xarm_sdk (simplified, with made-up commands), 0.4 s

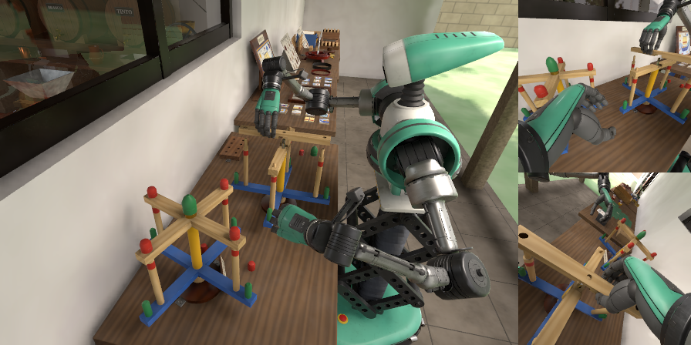R 460 56 317, -5 1 -100, 0 100 1, 24, tips 15 29 123, 21 69 125, 4 69 125, -12 69 122, -28 67 109. L 332 408 250, -1 -65 -76, -94 28 -22, 46, tips 15 -16 124, 21 -78 125, 4 -77 125, -13 -78 121, -28 -80 109. Base. Camera 317 978 774, 17 -81 -56, -98 -22 2
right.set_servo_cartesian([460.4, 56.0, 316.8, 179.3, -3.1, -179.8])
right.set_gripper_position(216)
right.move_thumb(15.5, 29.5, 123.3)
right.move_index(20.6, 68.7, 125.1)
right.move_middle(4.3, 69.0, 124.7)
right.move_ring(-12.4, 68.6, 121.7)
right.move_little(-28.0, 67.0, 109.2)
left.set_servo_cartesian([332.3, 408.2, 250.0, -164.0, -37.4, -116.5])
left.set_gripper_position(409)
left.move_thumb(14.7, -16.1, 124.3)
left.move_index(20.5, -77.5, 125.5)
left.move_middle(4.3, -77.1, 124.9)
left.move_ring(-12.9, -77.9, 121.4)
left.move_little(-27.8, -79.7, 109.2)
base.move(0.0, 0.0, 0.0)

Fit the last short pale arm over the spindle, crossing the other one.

right.set_servo_cartesian([460.5, 55.3, 305.6, 179.4, -3.3, -180.3])
right.set_gripper_position(87)
right.move_thumb(15.2, 55.5, 113.3)
right.move_index(20.3, 52.4, 120.0)
right.move_middle(4.2, 62.2, 122.5)
right.move_ring(-12.7, 65.4, 120.8)
right.move_little(-27.9, 66.9, 109.2)
left.set_servo_cartesian([332.2, 407.9, 250.1, -164.0, -37.4, -116.5])
left.set_gripper_position(407)
left.move_thumb(14.8, -16.3, 124.3)
left.move_middle(4.3, -77.1, 124.8)
left.move_ring(-12.9, -77.7, 121.4)
left.move_little(-27.8, -79.9, 109.1)
base.move(-0.1, 0.0, 0.0)
